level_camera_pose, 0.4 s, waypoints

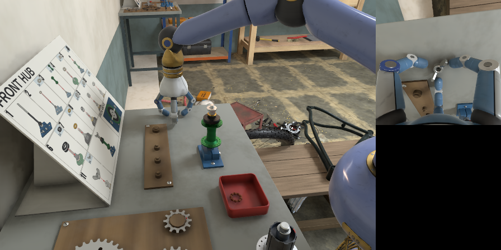R -46 447 765, 1 100 0, 88 0 -48, 46, tips 0 -31 133, 27 15 133, -27 16 133. Base. Camera 451, -1 53 85, 100 1 0
R488612441501600500588500452046t500500500i500500500m500500500 B500500500

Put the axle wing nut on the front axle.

R488612441500600500588500452032t500506500i492496500m506496500
